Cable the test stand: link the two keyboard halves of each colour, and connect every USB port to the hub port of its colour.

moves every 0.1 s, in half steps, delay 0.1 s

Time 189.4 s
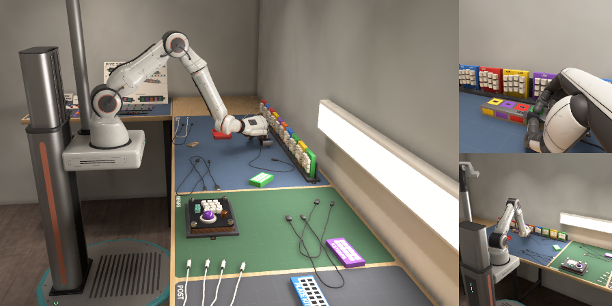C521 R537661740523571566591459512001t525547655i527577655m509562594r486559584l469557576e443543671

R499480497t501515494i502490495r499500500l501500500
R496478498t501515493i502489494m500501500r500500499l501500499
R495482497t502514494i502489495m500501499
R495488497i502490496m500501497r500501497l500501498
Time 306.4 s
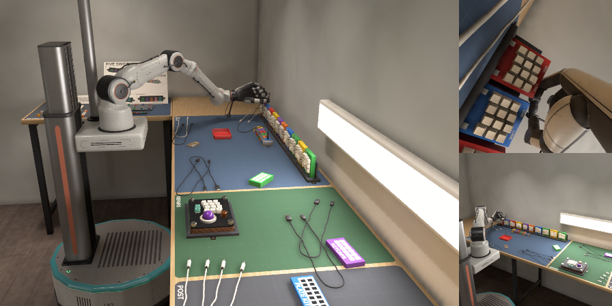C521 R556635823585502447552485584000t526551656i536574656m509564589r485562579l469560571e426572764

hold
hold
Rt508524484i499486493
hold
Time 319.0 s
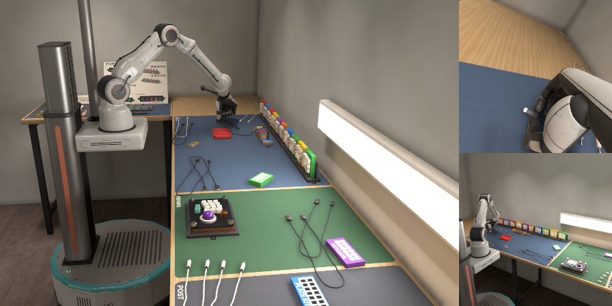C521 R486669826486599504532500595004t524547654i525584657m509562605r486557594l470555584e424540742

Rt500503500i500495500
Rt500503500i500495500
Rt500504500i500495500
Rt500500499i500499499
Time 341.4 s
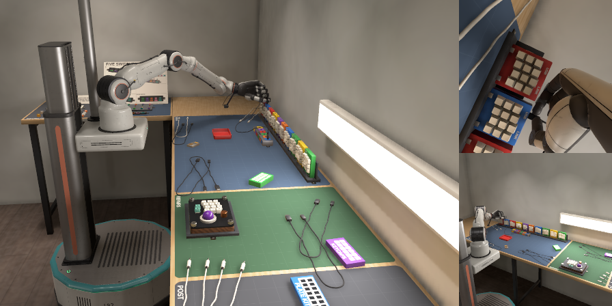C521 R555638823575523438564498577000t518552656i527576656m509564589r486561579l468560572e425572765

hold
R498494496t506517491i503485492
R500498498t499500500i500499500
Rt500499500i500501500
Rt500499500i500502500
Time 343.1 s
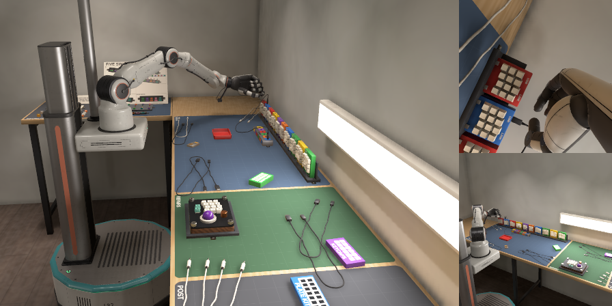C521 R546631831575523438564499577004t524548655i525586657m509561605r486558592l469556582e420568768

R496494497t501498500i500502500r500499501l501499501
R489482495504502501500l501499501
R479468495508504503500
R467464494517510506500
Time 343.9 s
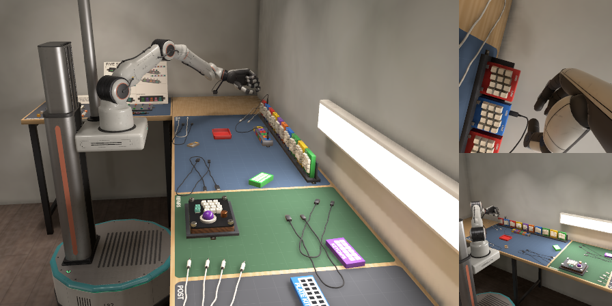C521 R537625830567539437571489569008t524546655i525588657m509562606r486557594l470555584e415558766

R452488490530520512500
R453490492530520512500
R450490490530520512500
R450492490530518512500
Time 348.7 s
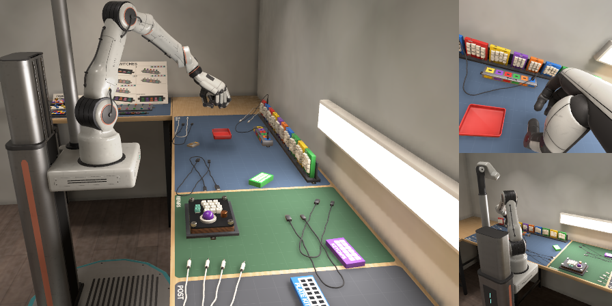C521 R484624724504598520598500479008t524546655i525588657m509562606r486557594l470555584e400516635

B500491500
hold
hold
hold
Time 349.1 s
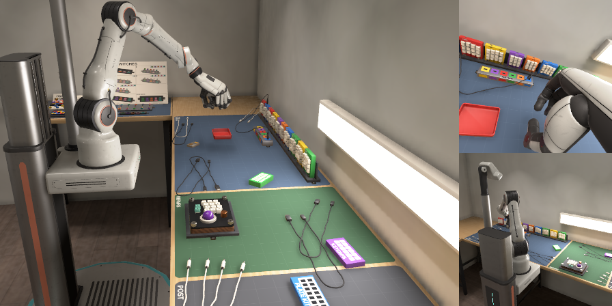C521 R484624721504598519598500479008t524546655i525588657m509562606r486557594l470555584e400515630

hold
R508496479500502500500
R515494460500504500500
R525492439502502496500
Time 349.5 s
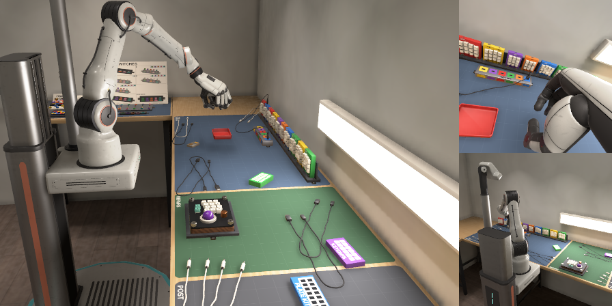C521 R485624718504598519597500478008t524546655i525588657m509562606r486557594l470555584e400515629

R531490422501498494500
R534490409501496492500
R535490401501496492500
R532492399501498492500
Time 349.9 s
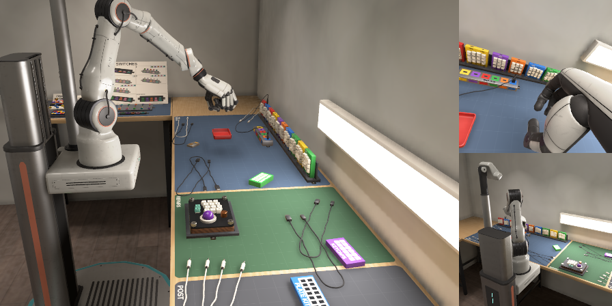C521 R493622701508598520598496479008t524546655i525588657m509562606r486557594l470555584e398511620

R530494398501498492500
R528494398501500492500
R528494398501500492500
R528496396499502494500
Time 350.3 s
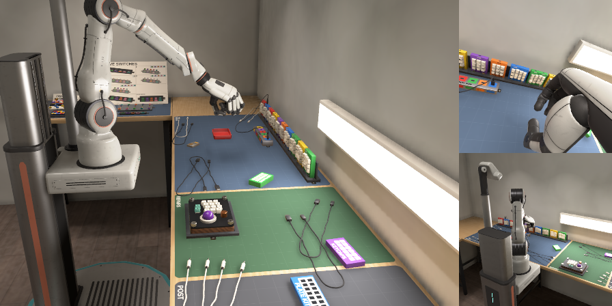C521 R500621680513597522598491481008t524546655i525588657m509562606r486557594l470555584e393508608

R526498394499502494500
R522498397499502494500
R522498397499504494500
R520498399499506494500
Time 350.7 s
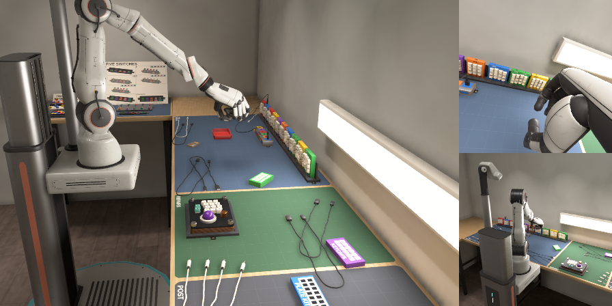C521 R505621657517596523597488480008t524546655i525588657m509562606r486557594l470555584e387507601

R520500397
R518500397498506496500
R518502395498506496500
R516502395500506498500
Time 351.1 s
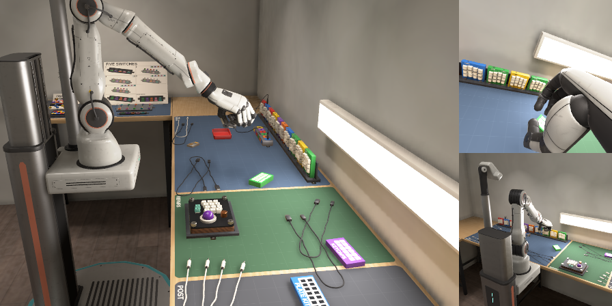C521 R510621634520595522596485477008t524546655i525588657m509562606r486557594l470555584e383507597

R516502395500508498500
R514502398498508498500
R510504400
R508502414498506500500
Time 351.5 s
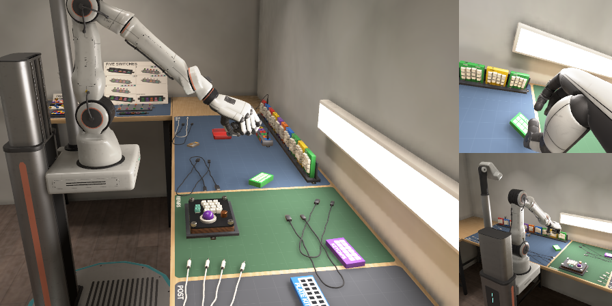C521 R513622612522595521595484474008t524546655i525588657m509562606r486557594l470555584e382507597

R508500431
R507500439498504500500
R506504431498504502500
R506506413498506502500
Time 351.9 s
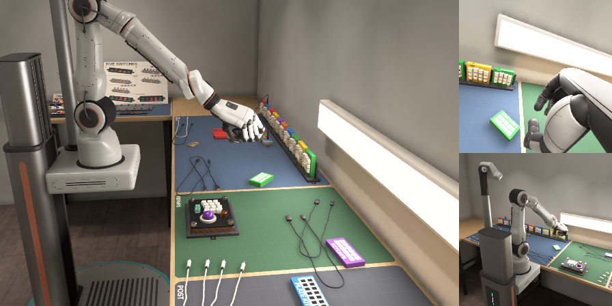C521 R515623596522595521595485471008t524546655i525588657m509562606r486557594l470555584e385507596

R506506401500506502500
R506508395500504502500
R506510395500504502500
R504510397500504504500
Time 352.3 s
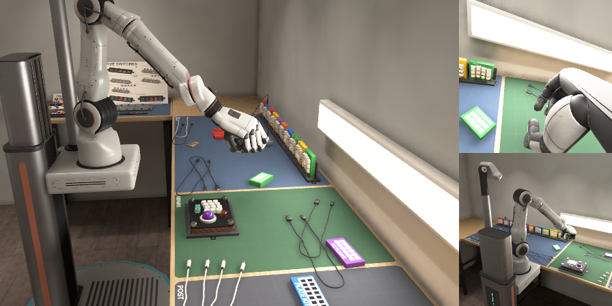C521 R516625574520596521594487468008t524546655i525588657m509562606r486557594l470555584e391507594

R502510395
R500512397500502502500
R500514397500500504500
R498514396
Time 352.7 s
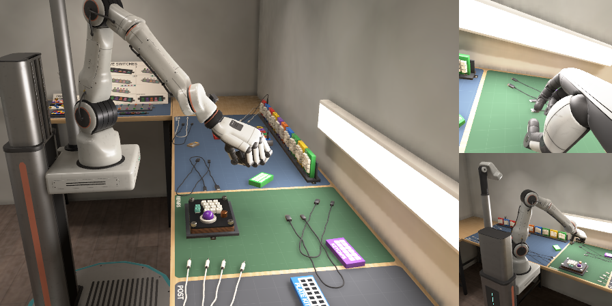C521 R516629551518596522594490467008t524546655i525588657m509562606r486557594l470555584e399509587

R498514396500500502500
R496514400500500502500
R494516398500498504500
R492518398498496504500
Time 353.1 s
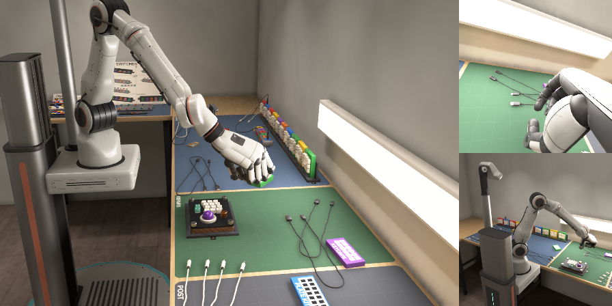C521 R516632528515596524595493468008t524546655i525588657m509562606r486557594l470555584e407513575

R492520396498496502500
R492520398498496502500
R488520399498496502500
R488520401498494502500
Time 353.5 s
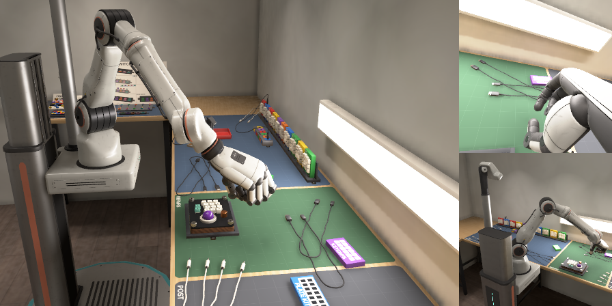C521 R514637505511596524596496472008t524546655i525588657m509562606r486557594l470555584e414521561

R486522403496494502500
R484524401496494504500
R482526401496494504500
R483528403494494503500
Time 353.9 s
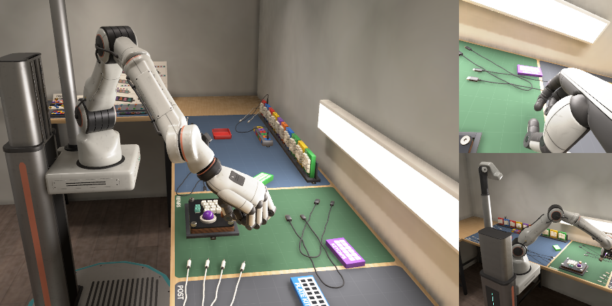C521 R510643483507597524597499477008t524546655i525588657m509562606r486557594l470555584e418532547

R481530410494494503500
R480532414494498503500
R481534428
R486532449496504498500
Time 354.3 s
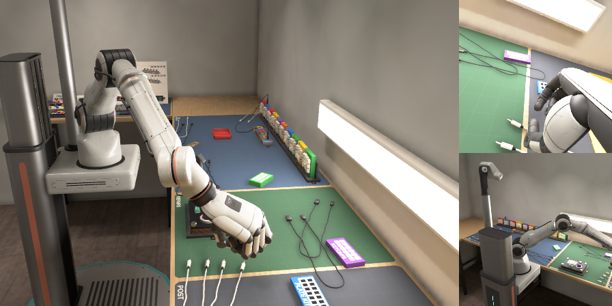C521 R506650463503598522598501481008t524546655i525588657m509562606r486557594l470555584e420546534

R491524471
hold
hold
hold
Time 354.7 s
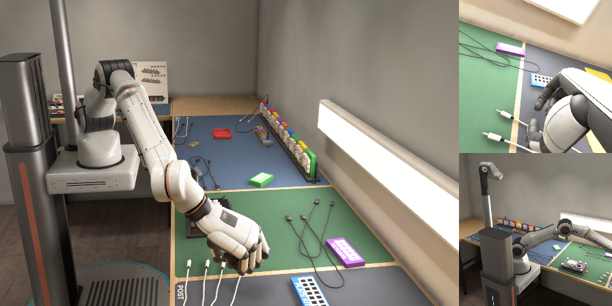C521 R504655458504598521598500479008t524546655i525588657m509562606r486557594l470555584e420552529

hold
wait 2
R500496504
hold
hold
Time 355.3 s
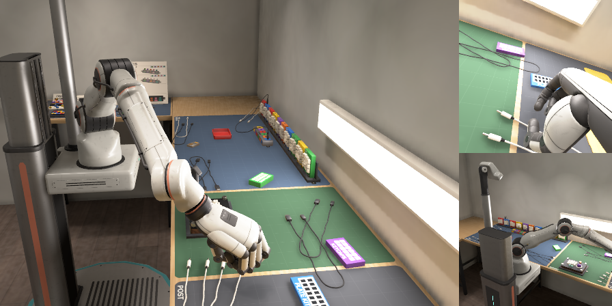C521 R504655458504598520598500479008t524546655i525588657m509562606r486557594l470555584e420552530

hold
R501510524
R504520548
R505528558
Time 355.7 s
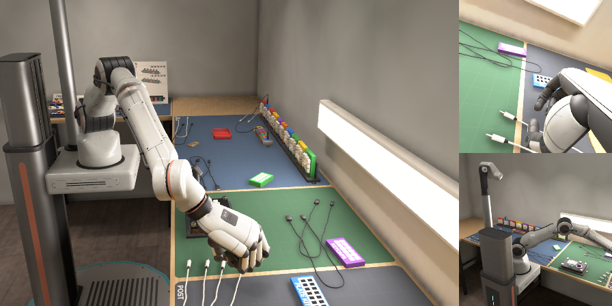C521 R505656461504598521598500479008t524546655i525588657m509562606r486557594l470555584e420551531

R504532552
R502536538
R503536524
R499528512500498500500
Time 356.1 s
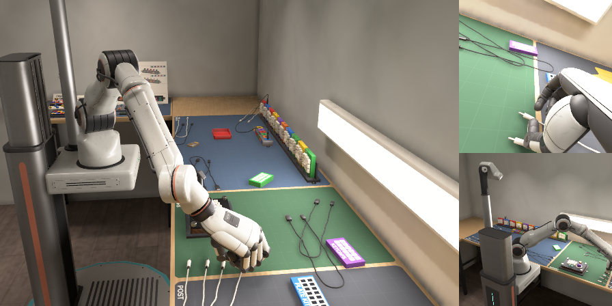C521 R506664471504598520598500479008t524546655i525588657m509562606r486557594l470555584e421547534

R498520504
R498512502500500500500
R498510502
hold
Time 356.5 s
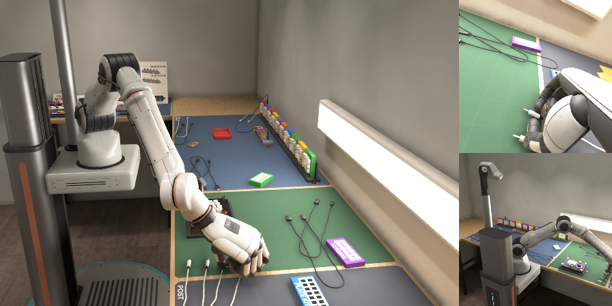C521 R506668472504598520598500480007t525546655i525588657m509562606r486557594l470555584e422549533

Rt500499500
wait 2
R498502502t499499500
R498500502
hold
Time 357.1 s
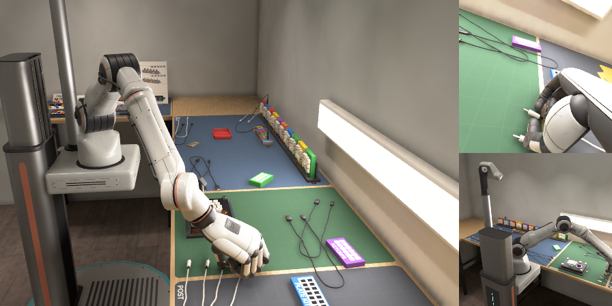C521 R506668472504598520598501480008t525546654i525588657m509562606r486557594l470555584e423549533

Rt500502500i500497500
Rt500505500i500495500
Ri500495500
Ri501495500
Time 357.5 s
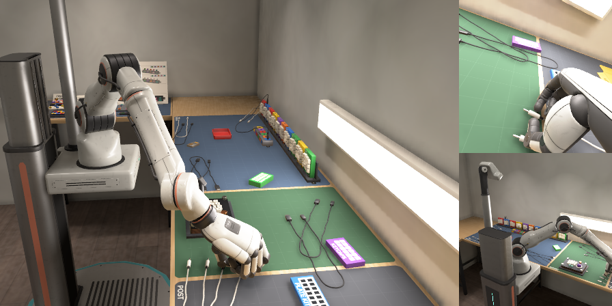C521 R506668472504598520598501480004t525548654i525585657m509562606r486557594l470555584e423549533

Rt500502501i501494500
Rt499502501i500494500
Rt499503500i500494500
Rt499504500i500495500
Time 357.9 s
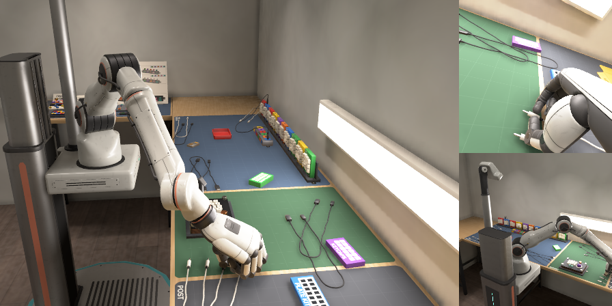C521 R506668472504598520598500480000t525551655i526579657m509562606r486557594l470555584e423549533

Rt499505499i500499499
Rt500502499i501497498m500500499
Rt500503498i501495497m500500496r500501497l500501497
Rm500499495r500500496l501500496
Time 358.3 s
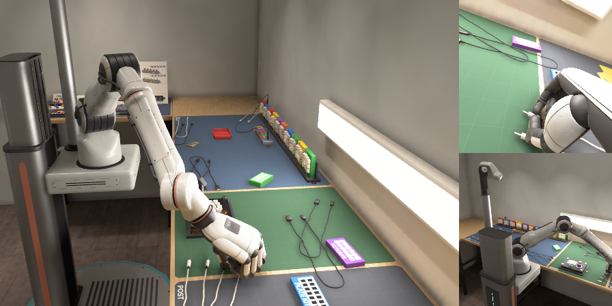C521 R506668472504598520598500480000t525554655i526577657m509562605r486557594l470555584e423549533

Rt500504498m500500495r500500496l501500496
Ri501495498m500500495r500500496l500501496
Rt501505497i501494497m500500496r500500496l500501497
Rt501506498m500500496r500501496l500501497
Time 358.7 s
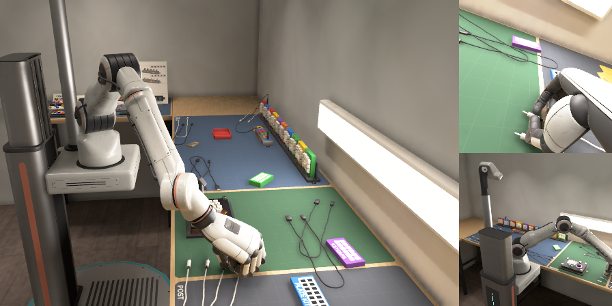C521 R506668472504598520598500480000t525553655i526576657m509562599r486557589l470556580e423549533

R498496502t501507497i501493496m500501498
R498488502m500501500r499501500l500500501
R498480502t501508497i502492496m500500502
R500472500t501508496
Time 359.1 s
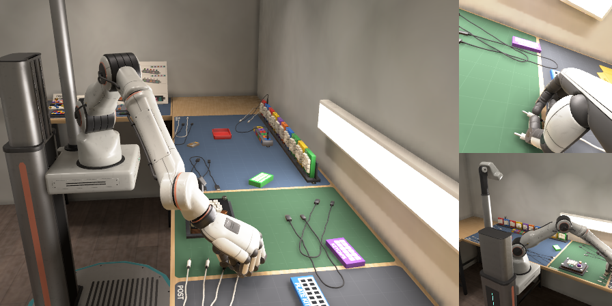C521 R506667472504598520598500480000t525553655i526576657m509563595r486558585l470557577e422548534

R499464506t501509496i502491495m500500499r500501499l501500499
R500458514498498498500i501490494r500501498l501501498
R506452532490494503500t501510495m500500497
R514446551481490508500i502489494r500501498
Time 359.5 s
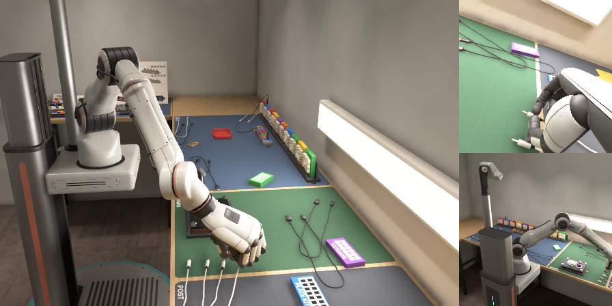C521 R506660473505598520598499480000t525553655i527576657m509562596r486559585l470557577e421544536

R522442564475484511500t501511494
R524448568471482513500t501512494i502488493r499500500
R525454572469482512500i502488493m500500501r500500501
R525456574469480510500t502513493i503487492l500499501
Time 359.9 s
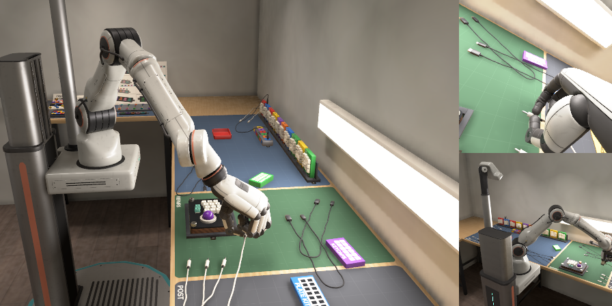C521 R510649484496600502599504490000t525553655i526576657m509562594r486559584l470558576e421531550

R525458574469478508500m500500502r500500501
R527460575470478506500t502514493i503486492
R527464577470478504500i501486491
R527466577470478502500t502515492i499485491
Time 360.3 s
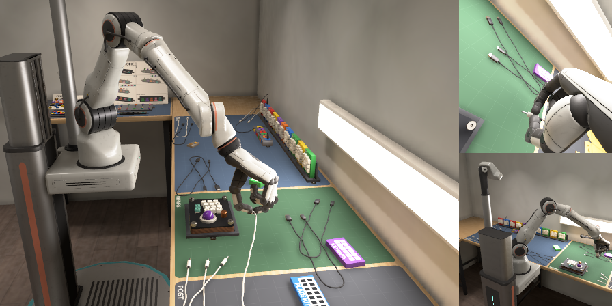C521 R516640498493597477600508504000t525553655i531576657m509562596r486559585l469557577e419522565

R527468577471476497500t503516491i497485490m500500499r500500499
R527468577473476495500t503517491
R525472578473474495500t503518490m500501498l501501499
R527474577475474493500t503516491i500486491m500501497r500501497l501501497
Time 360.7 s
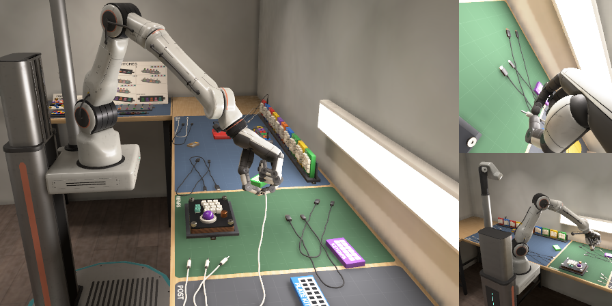C521 R523633514500589455598510519000t525553655i530575657m509562595r486559585l469557577e415516577

R528476579477474493500t503517491i499485491m500501496
R528476579477474491500m500501496r500501497l500501497
R524480566481478490500t504516491i503487492r499501497
R516486548487484493500t504519489i503484490r499502498
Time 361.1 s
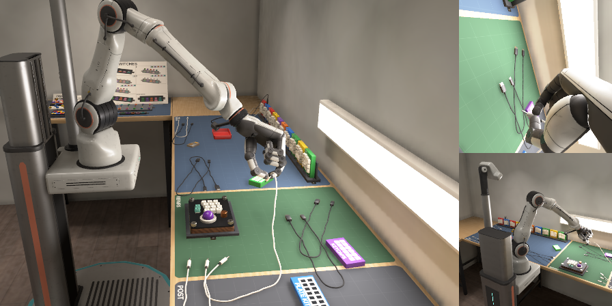C521 R530627530515579440593510537000t524553655i526575657m510564591r486560582l469558574e411513585

R512490537493488495500t504521488i503481488l500501499
R514492535493488495500t504519489i501483489r500501499
R512492533495488495500t504515492i501486492m500500499
R513490541493484493500i502487492
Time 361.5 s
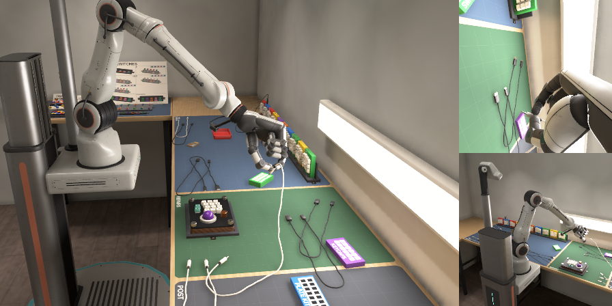C521 R534625538525572436589509545000t524553655i527576657m509564590r485561580l468560572e409512588

R521486560489478489500t503517491i500485491
R530484579486472486500i497485490
R530486585486468484500t504517491i500485490
R530488585486468484500t504520488i504483489
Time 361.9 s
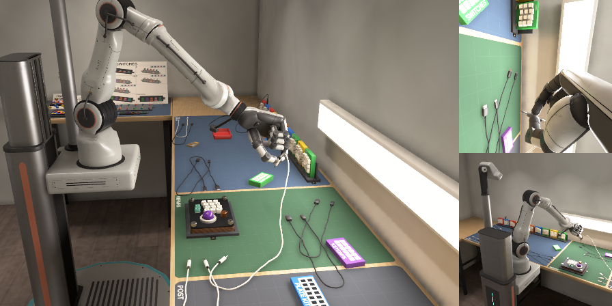C521 R540622550540564435581508558000t525553655i526575657m510564589r486561579l468560572e408511590

R532492585488468483500t504523486i504481487
R534494585490466483500t505526484i505478485
R532496583492466485500t505527483
R532496583494466485500i505477484m500500501
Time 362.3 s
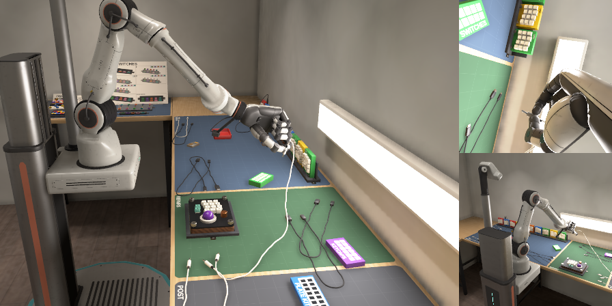C521 R548619569562552441566505575000t526553655i527575657m510564589r486561579l468560572e410512592

R534498585496464482500t504528483r500500501l501499501
R536500582496464482500t505528482i506476483
R536504580498464484500t505529482
R536506580500464484500
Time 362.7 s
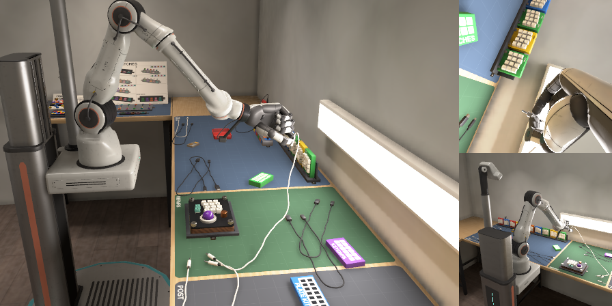C521 R557618589581541458546502589000t526553655i526575657m510564589r486561580l469559573e417514593

R535508578500464486500t505530481i506475482
R537512578500462486500
R539514576500462486500t505531479i506474481r500500499
R539518572502462486500
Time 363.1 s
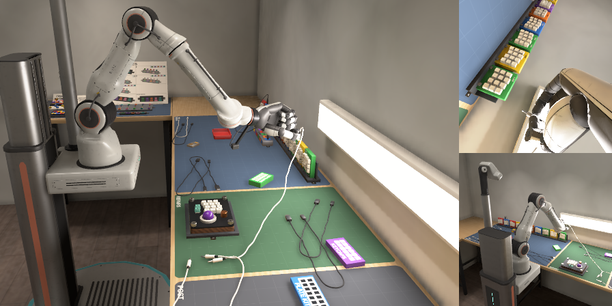C521 R566620608593532481521499598000t526553655i526575657m510564589r486561580l469559573e428520593

R538522570502462486500
R536528562501468488500
R532528553501478492500
R529526539501486494500
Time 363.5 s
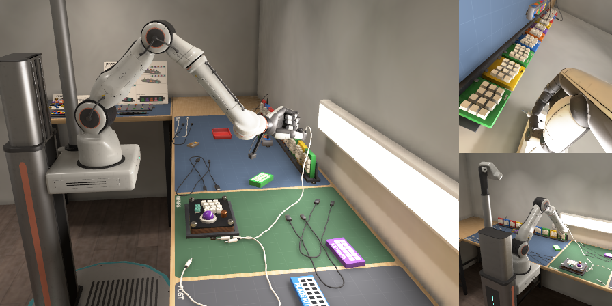C521 R574625625597523506494498600000t526553655i526575657m510564589r486561580l469559573e442531593

R521524522i506473481m500500499l500501499
R513520507
R506508501500498500500i506474481
Rt504527483i505477485m500501499r499501498l500500499
